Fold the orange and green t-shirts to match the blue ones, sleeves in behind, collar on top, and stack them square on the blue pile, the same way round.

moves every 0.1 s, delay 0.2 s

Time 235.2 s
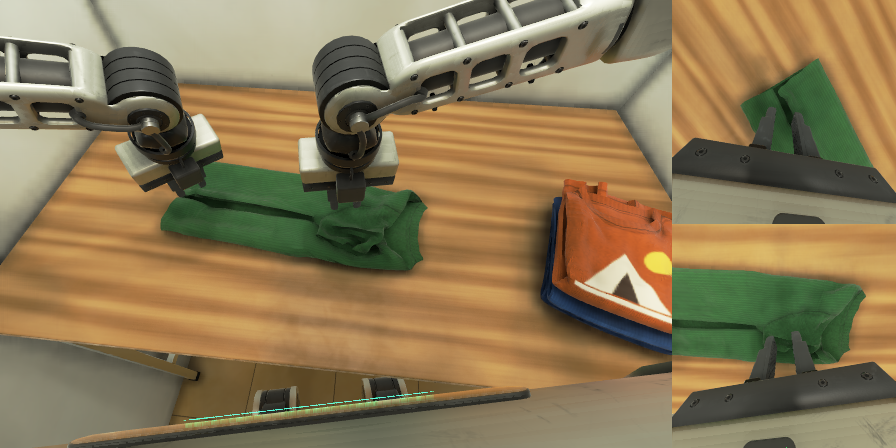C557 R509595321501599515600499505022e580522311 L443597331477594524580504560024e397520285 E494557

R522521512497511501500
R514527510498507500500
R508529507
R504520504
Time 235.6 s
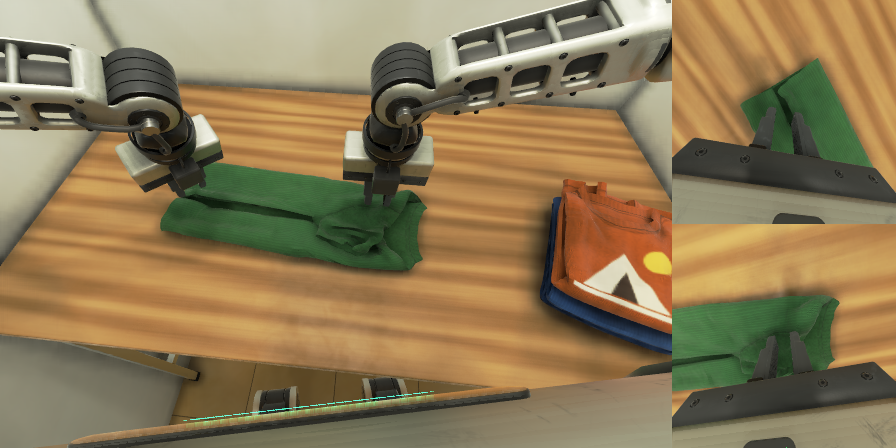C557 R521603327501599510599501487018e588526309 L443598331477594524580504560024e397520285 E494557

R501507503
R501501505
R501500507
R502500509
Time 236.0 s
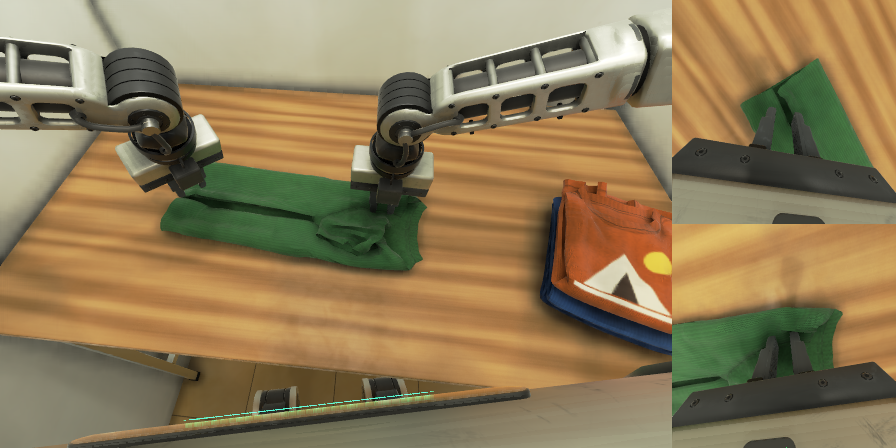C557 R522610329501599510599500486018e588529309 L443598331477594524580504560024e397520285 E494557

R502500510
R502500510
R501500510
R501500509
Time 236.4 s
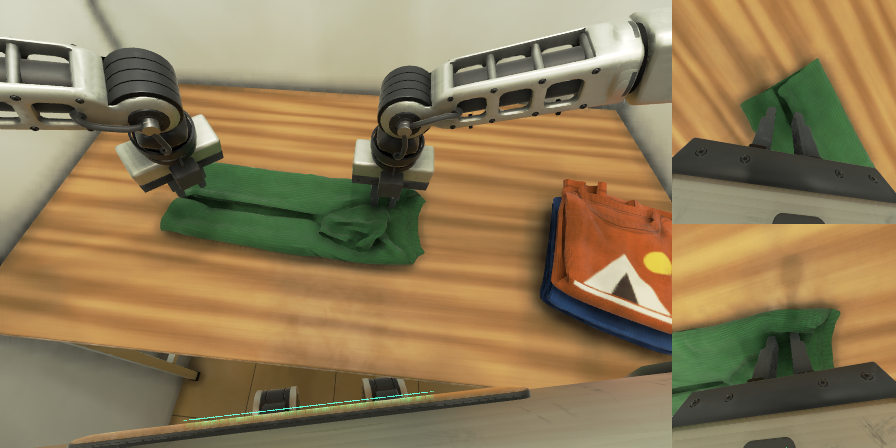C557 R523610333501599510599500486018e587529309 L443598331477594524580504560024e397520285 E494557

R501497507
R501489504
R501479502
R500472502
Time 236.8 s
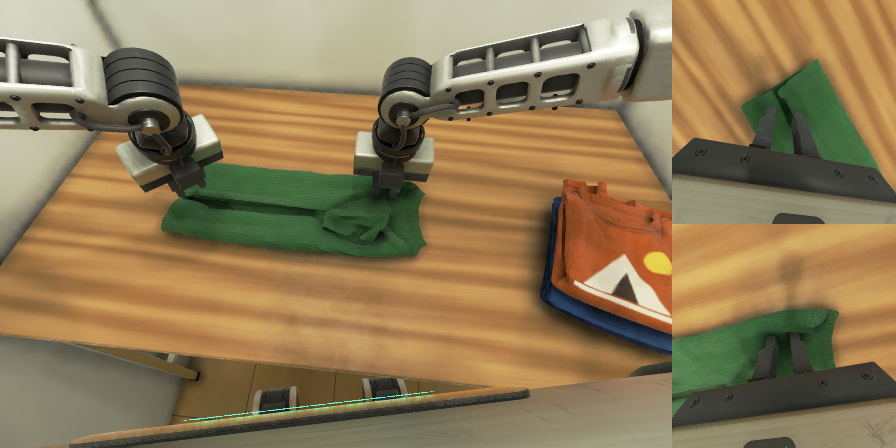C557 R524609336501599510599500486018e587528309 L443598331477594524580504560024e397520285 E494557

R500470503
R500480502
R500493501
hold
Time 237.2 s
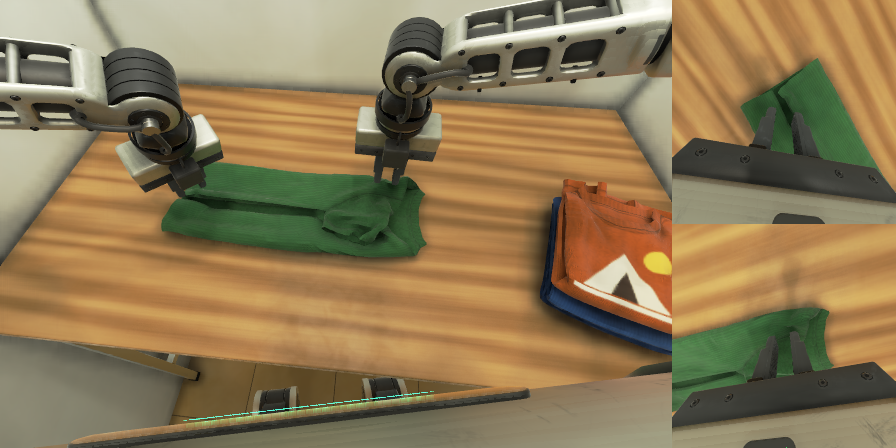C557 R524597337501599511599501486018e589523308 L443598331477594524580504560024e397520285 E494557

hold
R491496507501499500500e490494504 L503500501502503501500
R481492515502498500505 L506499502504505501503
R473490521503498500500 L508499502505507501500
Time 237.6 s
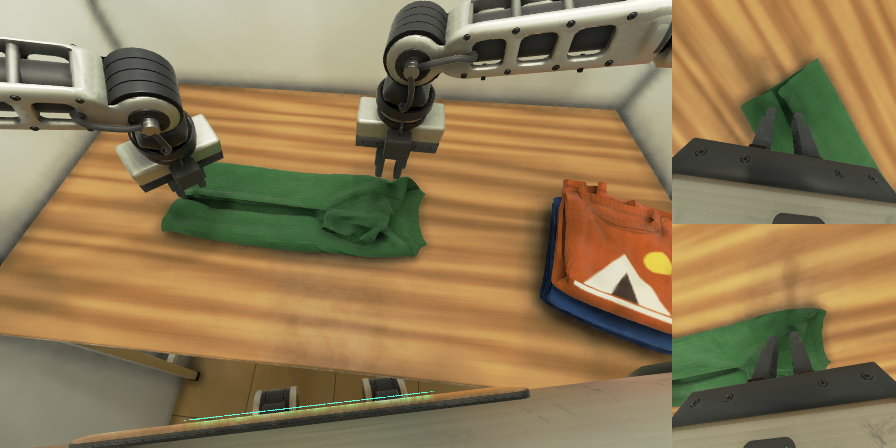C557 R524597338501599510599500486018e587522309 L443598331477594525580504560024e397520285 E494557

R469490523504497500507 L509499503505509502500
R464491523504497500500 L511499503506510502500
R461493523505497499504 L511499503507510502504
R458495523505496499500 L511498503507511502500
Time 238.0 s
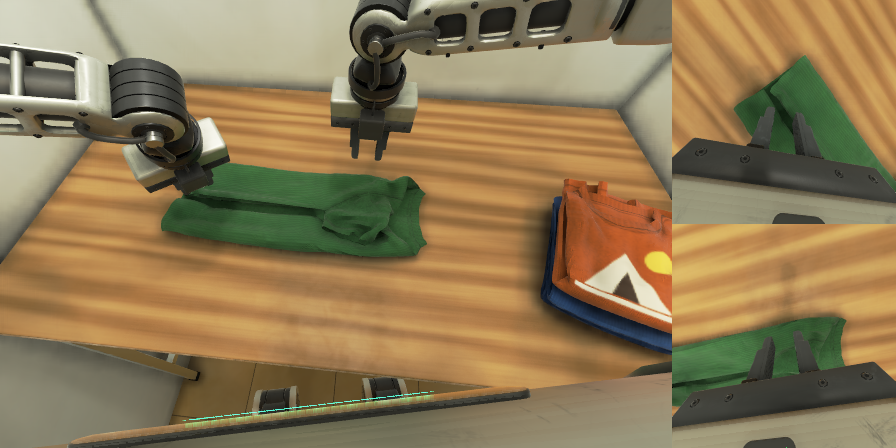C557 R511592347501599515600501490027e574521313 L447597332478591534586502550027e398520286 E494557

R456498522505496500500 L512498504507511502500e503496503
R456502519504497500500 L512498504507511502500
R456504517504497500503 L512499503507511502504
R458507515504497500500 L511499503507510502500
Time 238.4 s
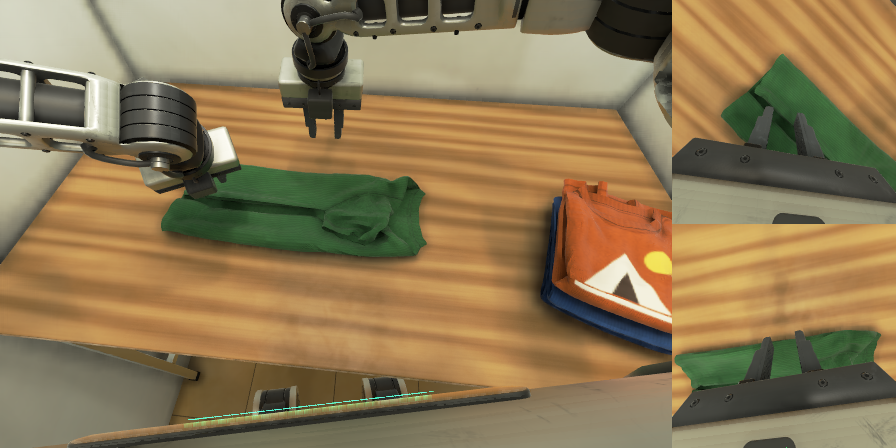C557 R493591356501598521600500495031e554523315 L452597333482586547593500536031e399520287 E494557

R461508514504498500500 L510499503506509502500
R467509511503498500500 L508499502505508501500
R473508508 L507499502504507501500
R484505504502499501500 L504499501503504501500
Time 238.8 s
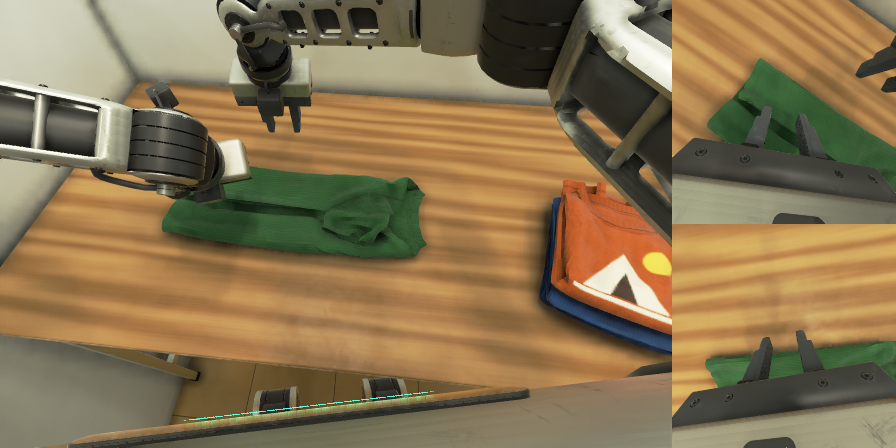C557 R476594362501597526600500499034e534529312 L457596335487581557598500522035e400521288 E494557

hold
R500500501501500500500
hold
hold
